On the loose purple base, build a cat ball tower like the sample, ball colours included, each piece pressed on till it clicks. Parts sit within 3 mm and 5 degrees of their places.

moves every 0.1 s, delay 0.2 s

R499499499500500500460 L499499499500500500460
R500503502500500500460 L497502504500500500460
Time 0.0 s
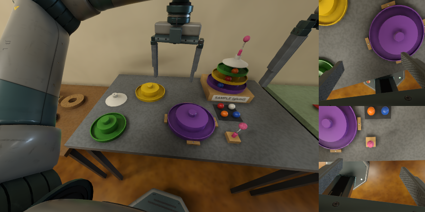C544 R587541310500600500597500475128e640489245 L512554346500600500597500475128e429501341

R503510508500500500460 L493507512500500500460
R508521518500499500466 L486516526500499500474
R513534529500497500500 L479524540500497500500
R517544537500496500500e506521525 L474531551500496500500
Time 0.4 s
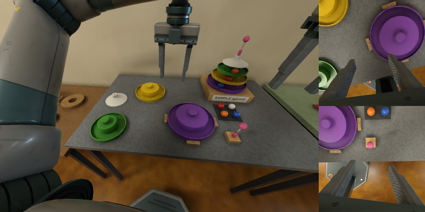C544 R588542311500600500597500475073e640490246 L512554347500600500597500475073e428502342

R519550542500495500500e505523528 L472535557500495500500
R521552542501495499500e504524529 L470536559501495500500
R521553542501495499500e504526530 L470536560501495500500
R521554541501495500500e503527530 L469536560501495500500
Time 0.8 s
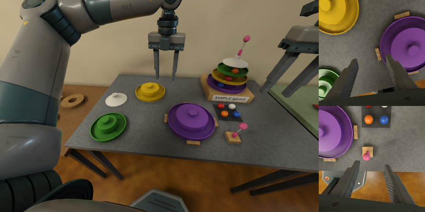C544 R593555322499600499598500479054e642495252 L504564363500600499598500479062e423509344

R520556541501495500500e501528532 L470536560501495500500
R520557541501495500500e500529532 L469537561501495500500
R519557540501495499500e499529532 L470536561501495500500
R519558538501495499500e498530531 L470536561501495500500
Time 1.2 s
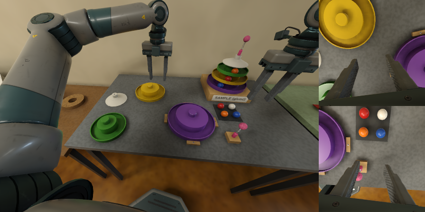C544 R599570334500600499599500483054e643503261 L496574379500600499599500484062e418518347

R518559535501495499500e498531530 L470536560501495500500
R515554529501496500500e498529526 L473532554
R510546520 L478526544
R505531512 L485518529
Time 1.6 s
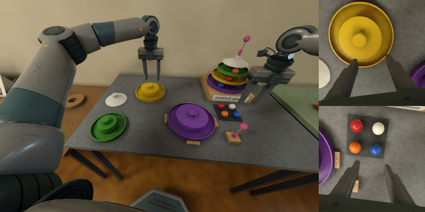C544 R605588346500600499599500489054e643512270 L487585397500600499599499489062e418526349

R502517505 L491509516
L496503506
hold
R500500499
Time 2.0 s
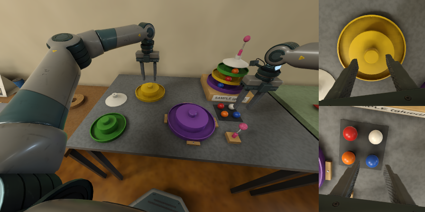C544 R607600351500600499600500491054e643518275 L481592409500600499600500490062e419531350

hold
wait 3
R499498498 L500497497
hold
hold
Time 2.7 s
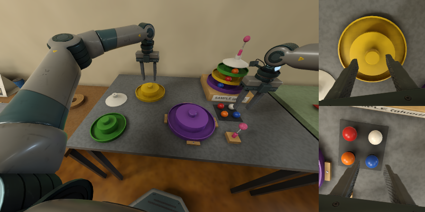C544 R607601351500600500600500491054e643518275 L481593410500600500600500490062e420531350

hold
R499498499 L499499499
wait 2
R499512499
R500524499
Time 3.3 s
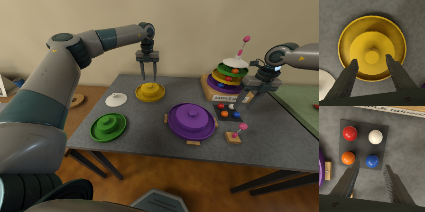C544 R607600351500600500600500491054e643518274 L481592409500600500600500490062e419531350

R500534499
R500535499
R499528499
R499521499e499509506
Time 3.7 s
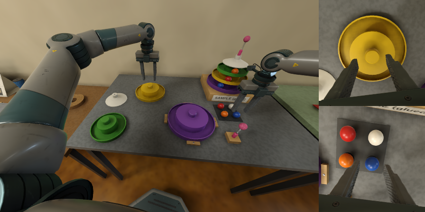C544 R607607351500600500600500491054e643521275 L481592409500600500600500490062e419531350

R499512499
R500506499501500500477
hold
R500499499
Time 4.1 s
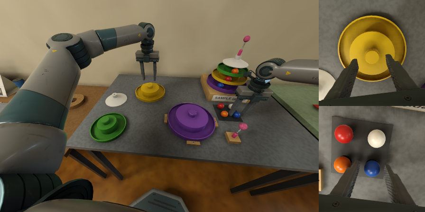C544 R607614351500600500600500491054e644524277 L481592409500600500600500490062e419531350

hold
R500498499
R499495499500500500495
R499491499
R499482499
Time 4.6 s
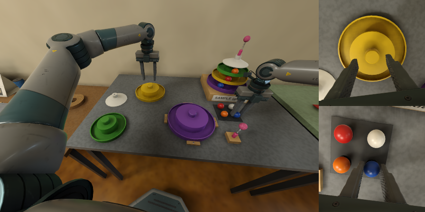C544 R607614351500600500600500491035e644524276 L481592409500600500600500490062e419531350

R499473499
R500465499
R500462499
R500471499
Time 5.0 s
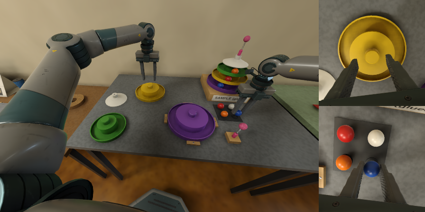C544 R607609351500600500600500491034e644523276 L481592409500600500600500490062e419531350

R499482499
hold
hold
hold
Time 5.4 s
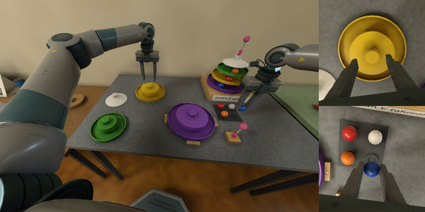C544 R607601351500600500600500491034e644519274 L481592409500600500600500490062e419531350

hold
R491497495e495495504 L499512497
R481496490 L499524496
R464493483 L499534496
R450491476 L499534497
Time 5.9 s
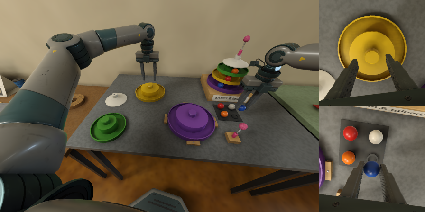C544 R606600350500600500600500491034e643518274 L481593409500600500600500490062e419531350

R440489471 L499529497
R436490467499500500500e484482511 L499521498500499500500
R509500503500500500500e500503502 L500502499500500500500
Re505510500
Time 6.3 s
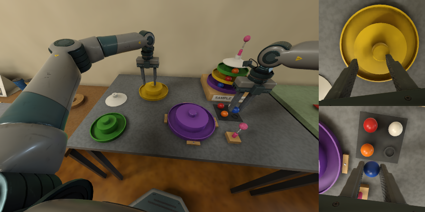C544 R592598344500600501600500491034e641514275 L481600408501600500600499490062e418535351

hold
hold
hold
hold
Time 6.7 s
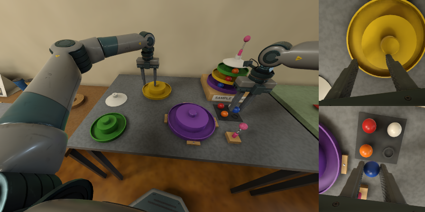C544 R596599346499600500600501491034e641515275 L481601408500600500600499490062e418535351

R492498495 L498494499
R483498491 L500489499
R466498483 L500483499
R452496476e487488510 L501478499
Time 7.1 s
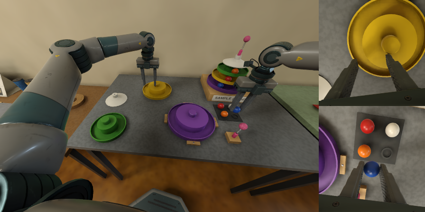C544 R597599346500600501600500491034e642515275 L482601408501600500600499490062e418535351

R441496471e483485513 L505475501
R437496468e478483516 L511475504
R435497467e476484519 L522481509
R435498467e473483521 L531489514501500501500
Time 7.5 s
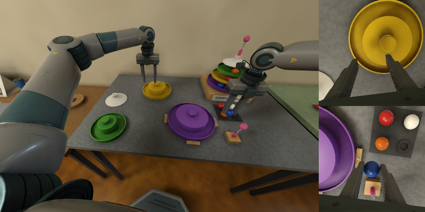C544 R582598339501600501600499491034e639512276 L482595409501600500600499490062e419533351

R435498467 L531501514
R435500467 L526512512
R435502467 L516520507
R436504468e458486528 L508524503
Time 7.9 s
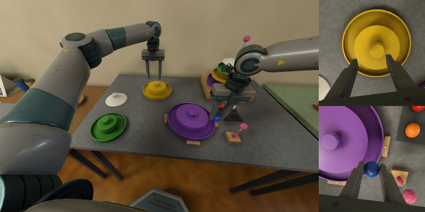C544 R563597329501600501600499491034e631506282 L490592413500600500600500490062e429531352

R446507472 L503523500
R458511478 L501520499
R475520486 L500516499
R487528492 L500515499
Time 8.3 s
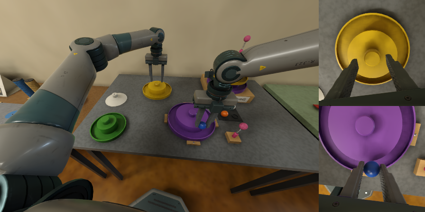C544 R545599320501600501600499491034e619501290 L494599414500600500600500490062e434534353

R496530497 L500514499
R499528499500500500500 L501513499
R500522500 L500509499
R500517500e496509509 L500505498500500500468
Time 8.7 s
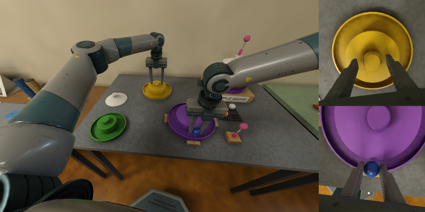C544 R540605318500600500600500491034e614503295 L494603414500600500600500490062e433537354

R500511501
R500506501500500500510 L500499498
R500502500
L500498499
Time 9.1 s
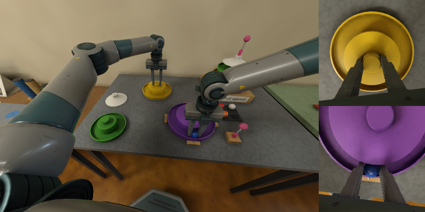C544 R540612318501600500600499491034e613506298 L494606414500600500600500490039e433538354

R500498499 L500495499
L500491499
L500481499
L500472498
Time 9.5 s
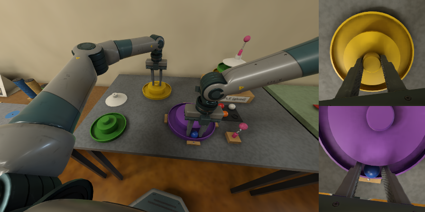C544 R540612318501600500600499491044e613507298 L494606414500600500600500490039e433538354

L500464498
L501461498
L500469499
hold
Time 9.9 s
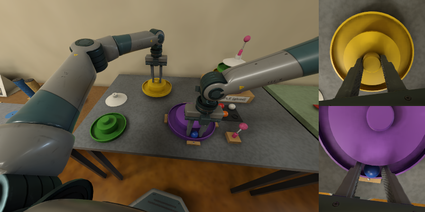C544 R540612318501600500600499491044e613506298 L494598414500600500600500490039e433535353

hold
hold
hold
R500493499 L500498498
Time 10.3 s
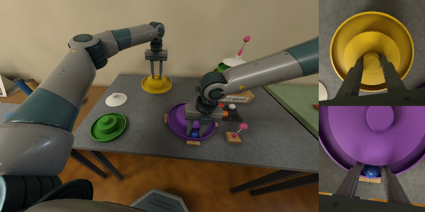C544 R540612318501600500600499491044e613506298 L494592414500600500600500490039e434532353

R500486499
R500473499
R501464499500500500510 L501498497
R507460503e509483482 L505497491
R517462509 L511494482
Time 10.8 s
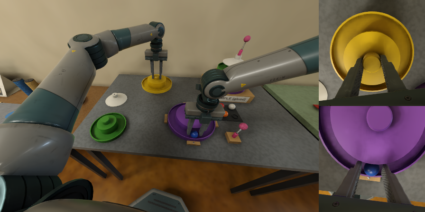C544 R540610318501600500600499491044e613505297 L494592414500600500600500490039e434532353

R532467520 L520491468
R547472528 L529488455
R558478536e535510476 L535486445
R564482539e533513478 L538485441
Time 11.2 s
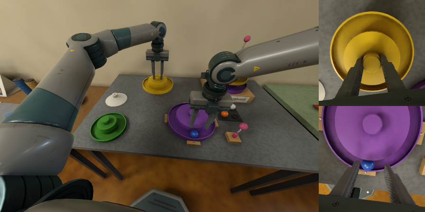C544 R544598321501600500600499491054e617500291 L496591410500600501600500491039e434531352

R565487541e529515481 L539484439e509484497
R566489541501500499500e525516485 L538485438
R566492542e521518489 L539485437
R567493542e517517492 L539486437
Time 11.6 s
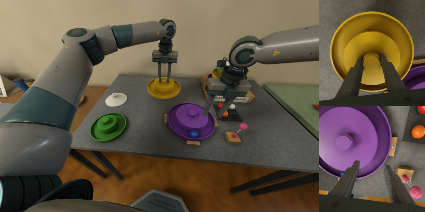C544 R561592333500600500600500491054e628504284 L507587394500600501600501490039e433527352

R567495542e513517496 L539486437
R565496541e509516500 L539486438
R556497535 L538487438
R543498528 L539488438
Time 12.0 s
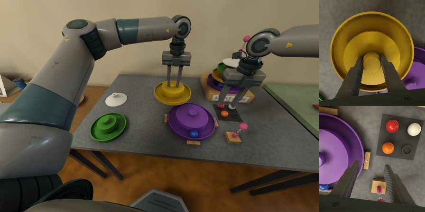C544 R581589346500600500600500491054e634508280 L519583376499600501600501490039e438521350

R527499517 L538490438
L537493439
L531497447
L524502458
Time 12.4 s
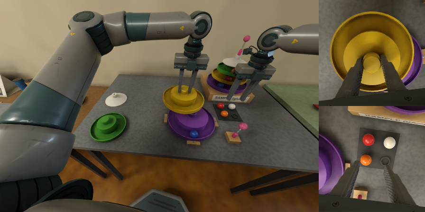C544 R595589355500600500600500491054e636512280 L530580360499600501600501491039e447517349

L515511473e517503499
L507519486e509508502
L502522494e505510503
L499520498
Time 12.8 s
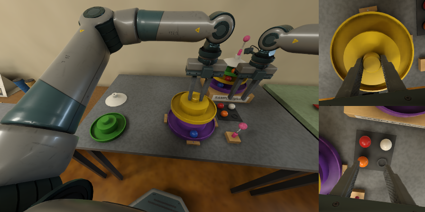C544 R598589357501600501600500491054e636512281 L540580345499600501600501490039e456515348

L499517499
L499516499
L499515499
L499514499
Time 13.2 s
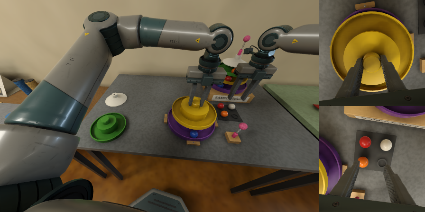C544 R598589357501600501600499491054e636512280 L541587342499600500600501490039e457518348

L499513499
L499512499
L499511499
L499514499
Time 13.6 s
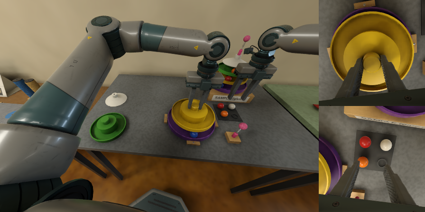C544 R598589357501600501600499491054e636512280 L541592342499600501600501490039e457520349

L499515499
hold
L499510498
L499506498
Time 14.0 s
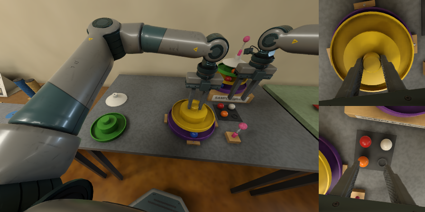C544 R598589357501600501600499491054e636513281 L541592343500600501600500490039e457521350

L499502498
L499500498
L499499498
hold
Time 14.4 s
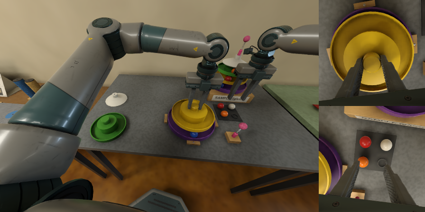C544 R598589357501600501600499491054e636513281 L541592343500600501600500490039e457521350

hold
R497503504 L499500498500499500523
R495510511 L499501498
R490520522
R487528530 L498500500
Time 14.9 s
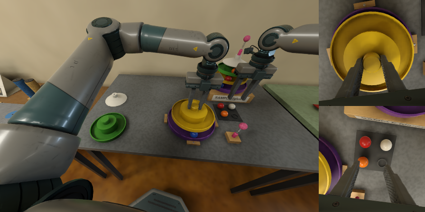C544 R598589357501600501600499491054e636512281 L541592343500600501600500490047e457521349

R486529531 L498495500
R488524525500500500500 L498489500
R492515516 L499478499
L497469498
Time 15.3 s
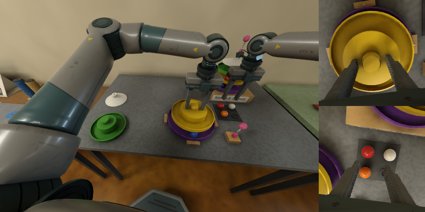C544 R595595363501600500600499491054e631517288 L541593342500600501600500491062e457521349

L487470497
L473477496e475489499
L453488495e456493501
L437495495e440497502
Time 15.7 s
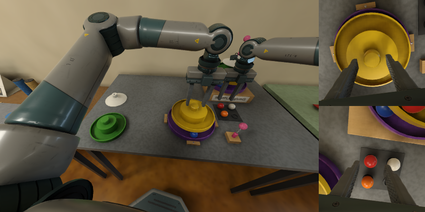C544 R593600369500600500600500491054e628519292 L540585342500600501600500491062e456517348

L426500494e429502501
L421502493e424505498
L419504492e422508494
L419506491499500501500e421510490
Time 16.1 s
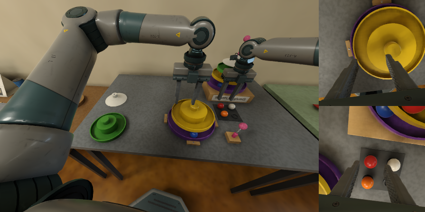C544 R593600369500600501600500491054e629519292 L525583341500600501600500491062e440515348

L418507491e421513486
L418507491e421517482
L418508492e421518477
L419508492e420519471
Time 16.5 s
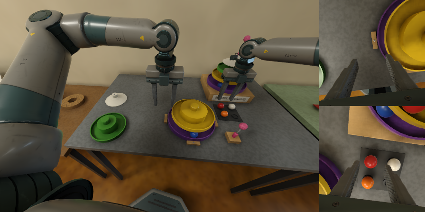C544 R593600369501600501600500491054e629519292 L501584339501600501600500491062e416517345

L419509492
L420508492
L420509492
L420509492e428528450
